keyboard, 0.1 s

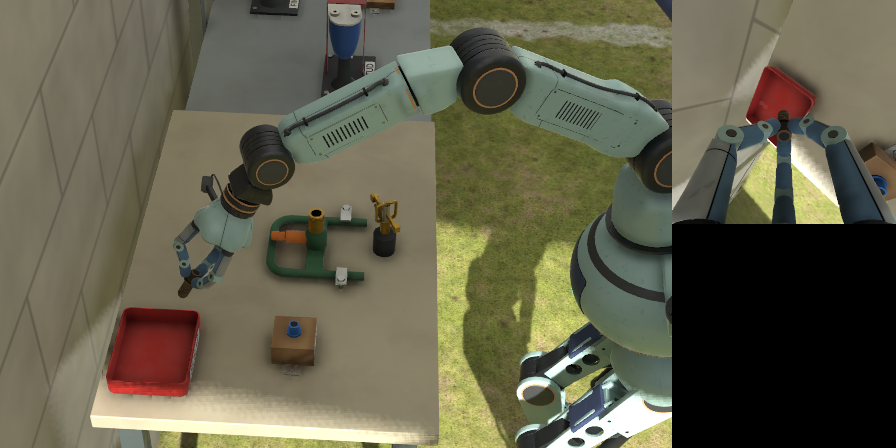R -207 1274 1252, -48 87 -12, 88 47 -10, 11, tips 0 -13 146, 12 7 147, -12 7 147. Base. Camera 2265, 1 68 73, 100 -1 0

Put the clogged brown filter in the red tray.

> a12 f12 s14 q1 j1 x11
